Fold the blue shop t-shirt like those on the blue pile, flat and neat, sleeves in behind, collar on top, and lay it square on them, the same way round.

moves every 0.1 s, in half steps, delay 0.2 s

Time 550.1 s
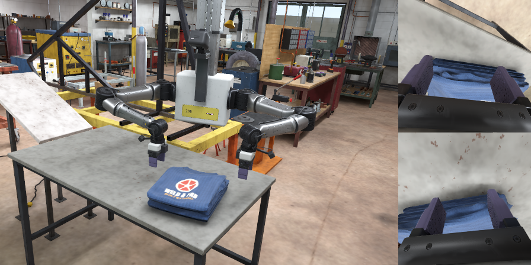C519 R460667603500600500534500594060e390598637 L561653566500600500466500406094e630598609

R508532498
R508532498
R506532498
R504530499
R504524499
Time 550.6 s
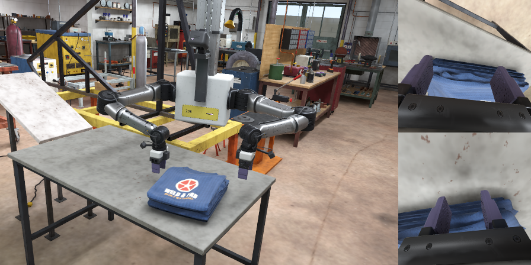C519 R462675602500600500534500594050e392603635 L561653566500600500466500406094e630598609

R502518499
R502510499
R502504499
R504502499
R508500498
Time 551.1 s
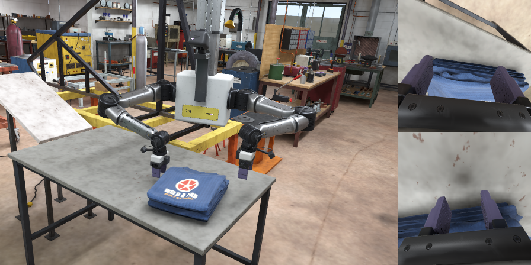C519 R463680602500600500534500594050e393606635 L561653566500600500466500406094e630598609

R510498497
R511498496
R511498494
R513498496
R513498496
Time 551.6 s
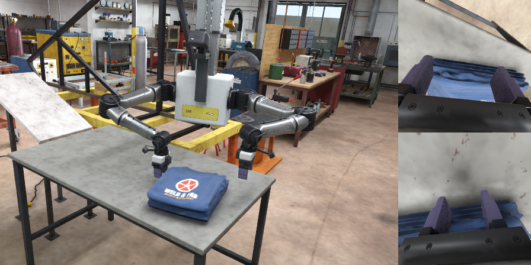C519 R465679601500600500534500594050e395606633 L561653566500600500466500406094e630598609

R513498496
R513498494
R513498496
R511498496
R511498496
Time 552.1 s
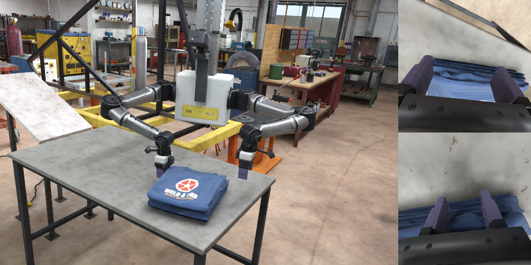C519 R469679600500600500534500594050e398606631 L561653566500600500466500406094e630598609

R511498496
R510498497
R506500498
hold
hold
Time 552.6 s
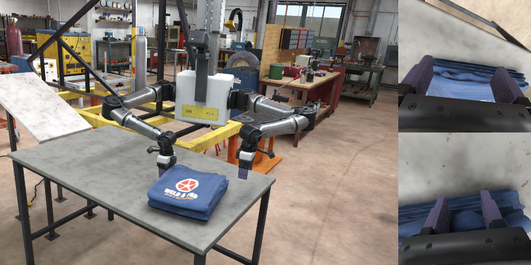C519 R471678599500600500534500594050e400606630 L561653566500600500466500406094e630598609

hold
R498500501
R494500502
R487498504
R477496507
R470494510e476484516
R468490510500500500505e473484519
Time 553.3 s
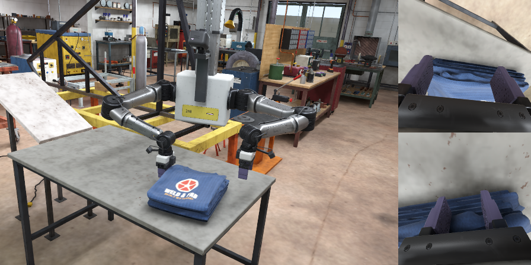C519 R469678600500600500534500594050e398606631 L561653566500600500466500406094e630598609

R471486509
R474484510500500500511
R474478510
R476472510500500500505
R477466507 L500500500
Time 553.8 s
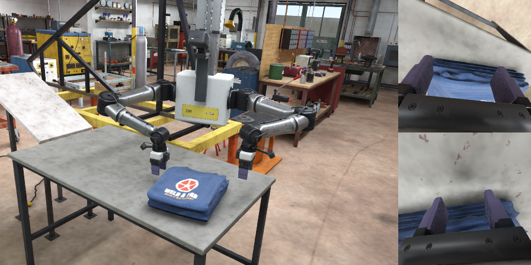C519 R461674603500600500534500594061e391602637 L561653566500600500466500406094e630597609

R479466507500500500506
R481466506
R481466506500500500506
R481466506
R481468506500500500506
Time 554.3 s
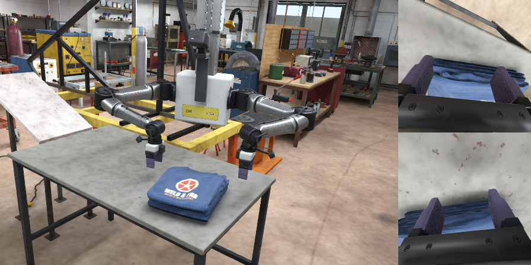C519 R456665605500600500534500594078e386597642 L561653566500600500466500406094e630597609

R483468506
R485468505500500500505
R485466505e490472514
R485466505500500500504e492474513
R487472504
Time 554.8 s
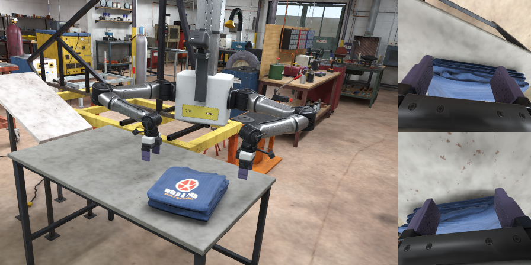C519 R451656606500600499534500594089e382592646 L561653566500600500466500406094e630597609

R491478505
R495484504
R496490501
hold
R500498500
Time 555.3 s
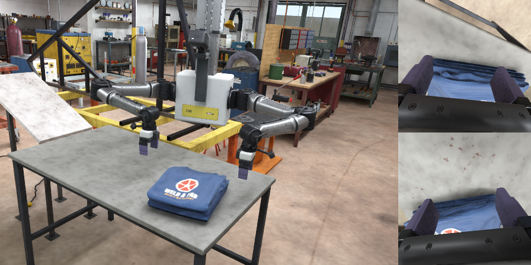C519 R449651607501600499534500594093e380589649 L561653566500600500466500406094e630597609

hold
hold
hold
hold
hold
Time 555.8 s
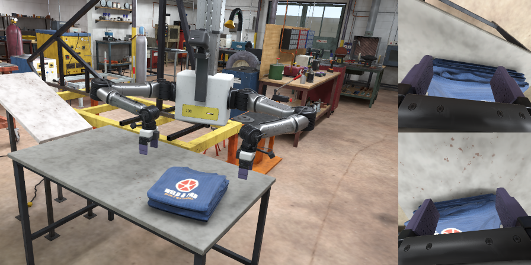C519 R449651607500600500534500594093e380589649 L561653566500600500466500406094e630597609

hold
hold
hold
hold
hold
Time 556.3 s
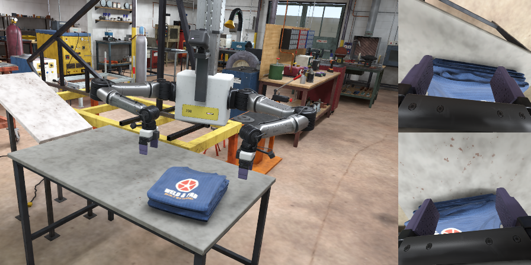C519 R449651607500600500534500594093e380589649 L561653566500600500466500406094e630597609

done
